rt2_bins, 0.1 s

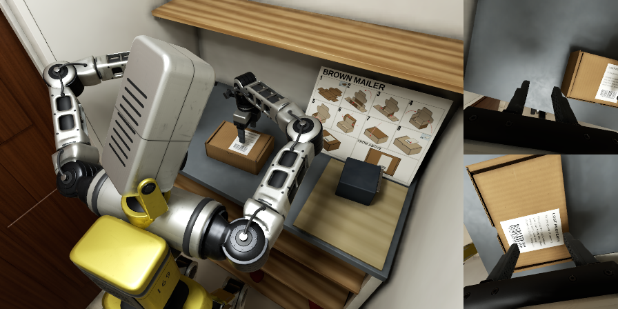R 525 -28 117, 4 0 -100, 100 -7 4, 78. L 502 211 195, 20 -2 -98, -8 -100 0, 40. Base. Camera -193 -334 838, 60 32 -73, 41 -91 -5

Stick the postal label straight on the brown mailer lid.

0 120 116 140 127 123 128 74 128 128 128 128 128 128 162 128 128 128
